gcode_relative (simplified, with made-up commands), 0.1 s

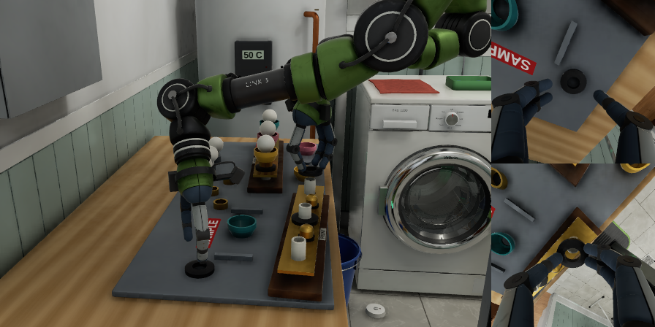R 365 -30 124, 0 0 -100, -72 -69 0, 32, tips 0 -24 145, 12 24 146, -12 25 147. L 554 238 67, 0 -1 -100, -37 93 -1, 61, tips 0 40 145, 12 -39 146, -12 -39 147. Base. Camera 373 971 470, 12 -94 -33, -99 -13 -1

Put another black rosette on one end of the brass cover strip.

T1 G91 G1 X0.0 Y0.0 Z0.0 A0.0 B0.0 C0.0 S17.3
T1 M100 (index) 0.0 1.0 0.0
T1 M100 (middle) 0.0 1.0 0.0
T2 G91 G1 X0.0 Y0.0 Z0.0 A0.0 B0.0 C0.0 S61.9
